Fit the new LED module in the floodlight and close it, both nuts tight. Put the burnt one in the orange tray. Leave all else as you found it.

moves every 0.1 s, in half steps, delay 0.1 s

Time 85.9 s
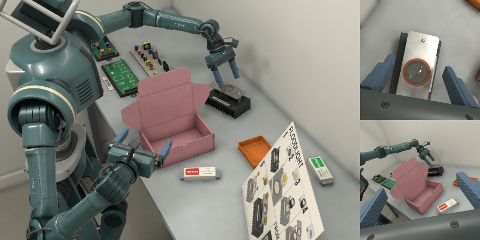C538 R464720515531512594594512468110e395766476 L529789672530590468427500431076e441732712

L500530500500498500500
L500540500
L500542500
L500536500
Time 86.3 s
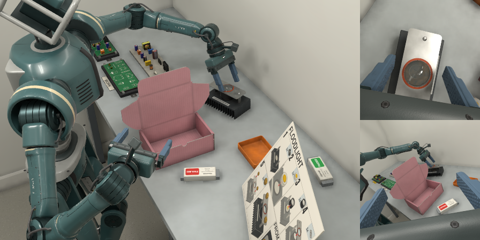C538 R464720515531512594594512468110e395766476 L529795672530590468428500431076e441734712

L500528500
L500514500
L500504500
hold
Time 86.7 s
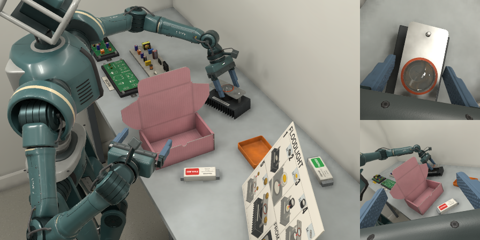C538 R464720515531512594594512468110e395766476 L529801672530590468428500431076e441736711

L500500500500500500460
L500500500500500500460
L500500500500500500460
L500500500500500500460
L500500500500500500460
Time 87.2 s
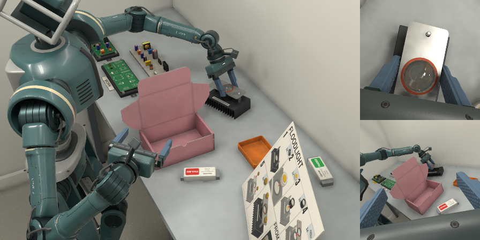C538 R464720515531512594594512468110e395766476 L529801672530590468428500431062e441736711

L500500500500500500490
L500500500500500500490
L500498500500500500490
L500496500
L500494500
L500494500
hold
